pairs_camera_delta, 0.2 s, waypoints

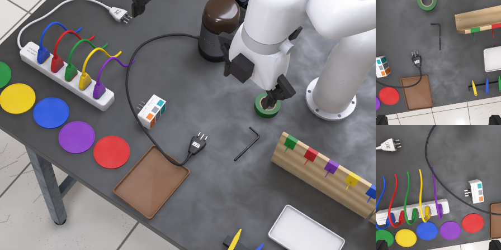R -134 -264 1275, -7 47 88, 71 64 -29, 89. L 114 -74 1149, -7 47 88, 71 64 -29, 89. Camera 1313, 7 -47 -88

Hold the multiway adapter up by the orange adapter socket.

R: position x=+2 y=+3 z=-1 rotation rx=+0.0 ry=-0.2 rz=-0.4 grip=-36 | L: position x=-1 y=+3 z=+5 rotation rx=+0.0 ry=-0.2 rz=-0.4 grip=-36
